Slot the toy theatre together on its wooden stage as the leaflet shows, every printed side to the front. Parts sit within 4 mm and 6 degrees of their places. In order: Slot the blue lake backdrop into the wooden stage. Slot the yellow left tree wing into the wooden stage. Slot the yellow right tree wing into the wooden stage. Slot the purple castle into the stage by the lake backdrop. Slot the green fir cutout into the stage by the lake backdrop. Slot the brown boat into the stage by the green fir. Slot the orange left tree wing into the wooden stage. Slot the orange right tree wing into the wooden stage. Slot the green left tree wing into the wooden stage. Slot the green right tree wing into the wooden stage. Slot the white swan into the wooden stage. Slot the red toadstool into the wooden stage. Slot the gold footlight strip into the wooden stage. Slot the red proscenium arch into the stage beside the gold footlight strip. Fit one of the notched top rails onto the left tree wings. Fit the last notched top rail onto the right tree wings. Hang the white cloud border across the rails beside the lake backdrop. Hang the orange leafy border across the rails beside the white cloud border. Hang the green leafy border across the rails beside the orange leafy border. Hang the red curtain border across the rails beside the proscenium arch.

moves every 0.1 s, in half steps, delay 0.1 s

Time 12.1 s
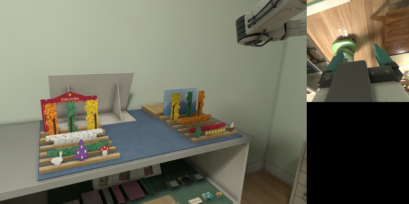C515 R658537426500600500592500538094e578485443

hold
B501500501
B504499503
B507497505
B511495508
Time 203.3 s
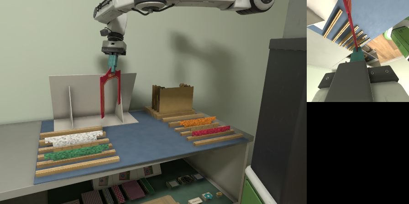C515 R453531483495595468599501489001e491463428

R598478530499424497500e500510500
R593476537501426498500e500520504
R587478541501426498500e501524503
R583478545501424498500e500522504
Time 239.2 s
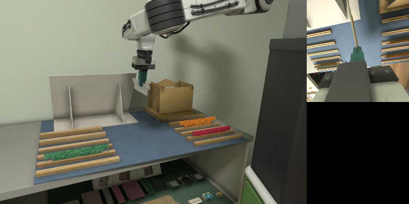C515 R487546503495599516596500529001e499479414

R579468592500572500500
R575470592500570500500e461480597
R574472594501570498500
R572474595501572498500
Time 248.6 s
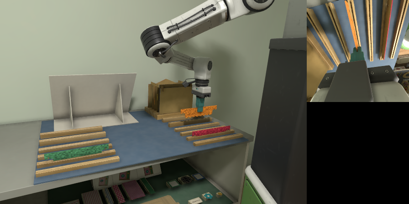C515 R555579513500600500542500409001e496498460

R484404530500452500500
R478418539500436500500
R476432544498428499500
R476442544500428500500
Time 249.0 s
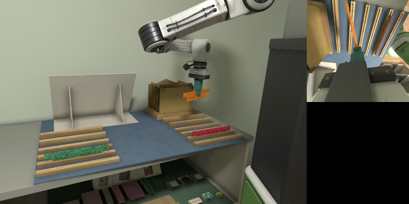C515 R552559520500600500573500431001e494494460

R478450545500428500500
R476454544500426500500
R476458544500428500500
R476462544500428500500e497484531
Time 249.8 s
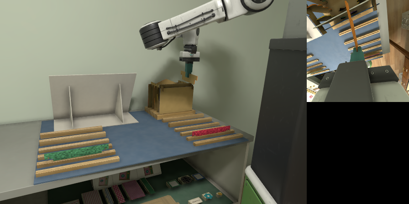C515 R542541539501600500595500530001e495492470

R477468542502430501500e500482529
R479472543502430501500e503490528
R476472544500428500500e497466531
R476472544500428500500e499466532
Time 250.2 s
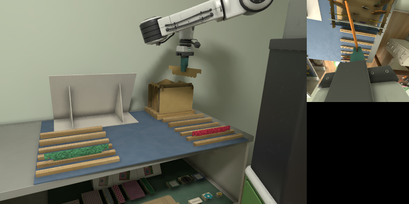C515 R536534549500600500562500578001e494485479

R476476544500428500500e503482528
R479478543500428500500
R477482542502428501500
R477486542502430501500
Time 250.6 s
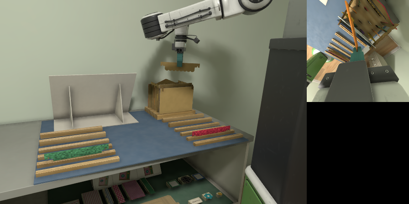C515 R532530557501600500520500598001e495482483

R477494542500430500500e509498528
R477504542500432500500
R483524534502444501500
R488548523502462501500
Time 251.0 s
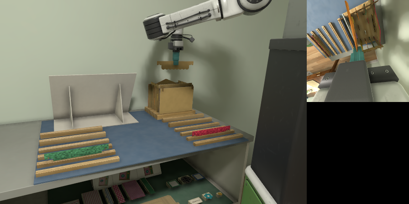C515 R527530566501600500470500595001e497483489

R494572513500480500500
R498584504e513538495
R501570498e508528492
R498544499
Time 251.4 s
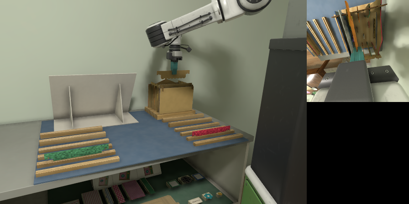C515 R526546568501600500458501591001e501491490

R500522500
R500510500
R501504498
hold
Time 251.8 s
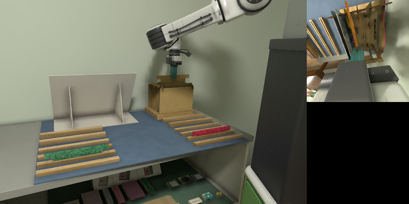C515 R526550568501600500458500591001e501493489

hold
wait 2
R500514500
R500526500501500503500
R500530500
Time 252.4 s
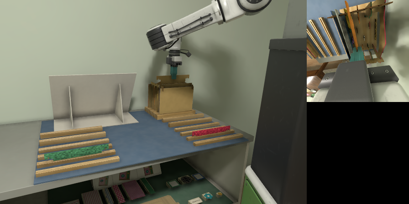C515 R526551568501600500458500591001e501494489

R500524500
R500522500
R500524500
R500524500
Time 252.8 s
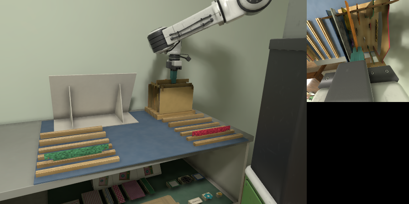C515 R525557568500600500458499591001e503497489

R500522500
R500514500
hold
hold
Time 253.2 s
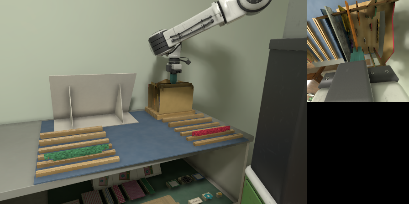C515 R526561569500600501458499591001e504499489

hold
R501500498500500500511
hold
hold
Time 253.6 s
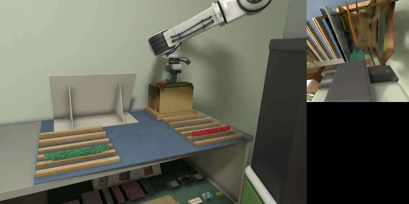C515 R526561568500600501458499591001e504499488

R500500500
hold
hold
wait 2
R500478500e494484504
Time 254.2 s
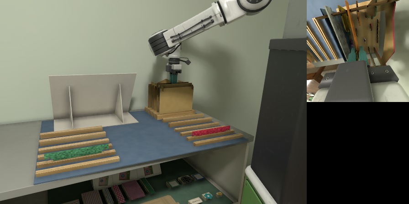C515 R526561568500600501458499591012e504499488

R500456500e489474504
R496446494e487472501
R492450483
R475468458499500502500
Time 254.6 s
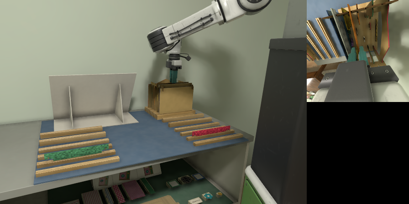C515 R525554568500600501458499591012e502495488

R458486431
R445502408497500503500e473502407
R437510395497500503500e476502395
R434514392498500504500e482502387
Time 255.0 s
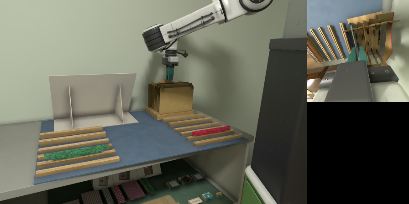C515 R517550555499600500458499591012e497494475

R434518392498500504500e491502387
R436520393497500503500e499500390
R436522393497500503500e505498391
R436520393e510494393
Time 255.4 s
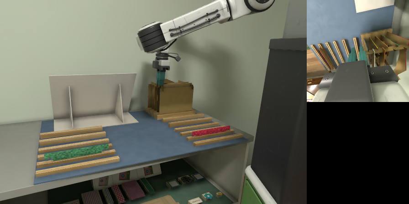C515 R503554532496600499458499591012e495495451

R434520392497500503500
R434520392
R434522392498500504500
R434522392498498504500e528486412
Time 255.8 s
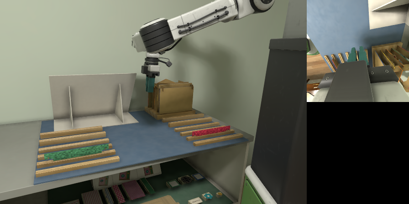C515 R489558509494600498459500591012e498494428

R436522393498498504500e529482421
R436520393497500503500
R436520393497500503500
R435522395498500504500
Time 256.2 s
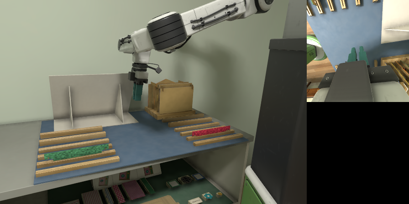C515 R476563486492600496458500591012e505491411

R436522393498500504500e532488448
R436522393498500504500
R434520392498500504500
R435520395498500504500
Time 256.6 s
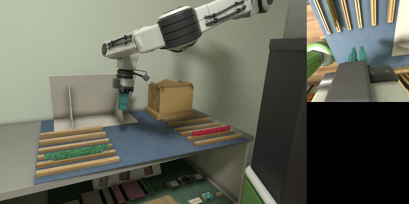C515 R460569461489599495458500591012e513490398

R435520395498500504500e519496478
R436522393498500504500e514496482
R436522393498500505500e509500489
R439520401
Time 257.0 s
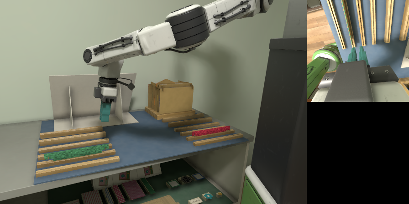C515 R448573441487599494458500591012e516489394

R447518413498500504500
R462512437
R479508464
R490506487499500502500
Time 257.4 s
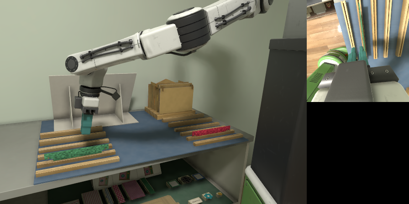C515 R437577423486599493458500591012e516491395

R496506498
hold
hold
hold
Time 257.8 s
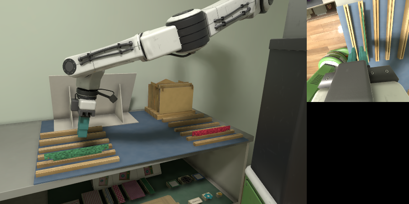C515 R435578421485599493458500591012e516492395

hold
hold
R496514509
R492532518
R486550531500502500500
